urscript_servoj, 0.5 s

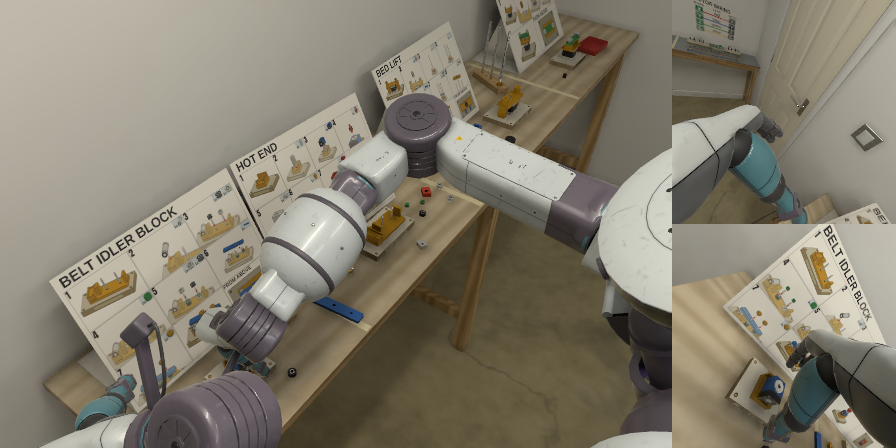R joints 124 21 -110 101 55 -93 90, 752 -30 82, -8 -34 -94, 97 -24 1, 69, tips 22 -4 153, 21 117 155, 8 55 92. L joints 78 50 -11 129 41 -110 116, 698 343 424, 66 -44 -61, -42 -89 19, 119, tips 21 13 152, 30 -130 154, 6 -130 154. Torso joints 422. Base. Camera 294 543 1017, 31 -69 -65, -91 -41 0
servoj([2.1623, 0.3646, -1.9122, 1.7562, 0.9644, -1.6272, 1.5778]) # right
rq_move(106) # right
set_thumb([0.022, -0.004, 0.153]) # right
set_index([0.021, 0.117, 0.155]) # right
set_middle([0.008, 0.055, 0.092]) # right
servoj([1.3532, 0.8783, -0.1907, 2.2453, 0.7180, -1.9247, 2.0260]) # left
rq_move(0) # left
set_thumb([0.021, 0.013, 0.152]) # left
set_index([0.030, -0.130, 0.154]) # left
set_middle([0.006, -0.130, 0.154]) # left
set_torso([0.422])
set_base([0.000, 0.000, 0.0000])

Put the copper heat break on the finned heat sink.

servoj([2.2194, 0.5562, -1.9545, 1.9089, 0.8559, -1.3524, 1.2797]) # right
rq_move(169) # right
set_thumb([0.022, 0.016, 0.147]) # right
set_index([0.023, 0.096, 0.141]) # right
set_middle([0.008, 0.055, 0.093]) # right
servoj([1.3472, 0.8791, -0.1899, 2.2455, 0.7168, -1.9215, 2.0260]) # left
set_torso([0.423])
set_base([0.000, 0.000, -0.0001])
